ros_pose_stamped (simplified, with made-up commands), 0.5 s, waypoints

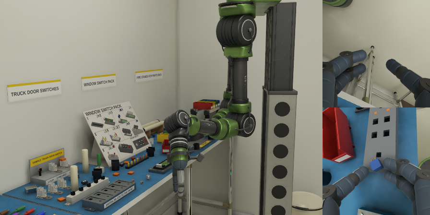R 352 -94 39, 14 -69 -71, -95 12 -30, 22, tips 0 -20 146, 12 18 146, -12 19 147. L 271 521 73, 0 0 -100, -22 98 0, 29, tips 0 24 145, 12 -23 146, -12 -23 146. Base. Camera 125 1670 545, 17 -97 -16, -98 -17 -1
right_pose: {position: {x: 0.3524, y: -0.0941, z: 0.0393}, orientation: {x: 0.568, y: -0.729, z: 0.341, w: 0.172}}
right_gripper: {position: 0.0215}
right_thumb: {thumb_x: 0.0000, thumb_y: -0.0201, thumb_z: 0.1456}
right_index: {index_x: 0.0115, index_y: 0.0183, index_z: 0.1462}
right_middle: {middle_x: -0.0115, middle_y: 0.0188, middle_z: 0.1467}
left_pose: {position: {x: 0.2709, y: 0.5209, z: 0.0728}, orientation: {x: -0.112, y: 0.994, z: -0.001, w: 0.001}}
left_gripper: {position: 0.0294}
left_thumb: {thumb_x: 0.0000, thumb_y: 0.0237, thumb_z: 0.1452}
left_index: {index_x: 0.0115, index_y: -0.0228, index_z: 0.1463}
left_middle: {middle_x: -0.0115, middle_y: -0.0228, middle_z: 0.1463}
base: {forward: 0.0000, left: 0.0000, turn_left: 0.000}

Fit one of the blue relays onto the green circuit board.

right_pose: {position: {x: 0.3524, y: -0.0944, z: 0.0387}, orientation: {x: 0.562, y: -0.735, z: 0.339, w: 0.173}}
right_gripper: {position: 0.0065}
right_thumb: {thumb_x: 0.0000, thumb_y: -0.0112, thumb_z: 0.1456}
right_index: {index_x: 0.0115, index_y: 0.0117, index_z: 0.1467}
right_middle: {middle_x: -0.0115, middle_y: 0.0106, middle_z: 0.1468}
left_pose: {position: {x: 0.2710, y: 0.5210, z: 0.0726}, orientation: {x: -0.112, y: 0.994, z: -0.001, w: 0.001}}
left_thumb: {thumb_x: 0.0000, thumb_y: 0.0237, thumb_z: 0.1451}
left_index: {index_x: 0.0115, index_y: -0.0231, index_z: 0.1463}
left_middle: {middle_x: -0.0115, middle_y: -0.0231, middle_z: 0.1463}
base: {forward: 0.0001, left: 0.0003, turn_left: 0.000}
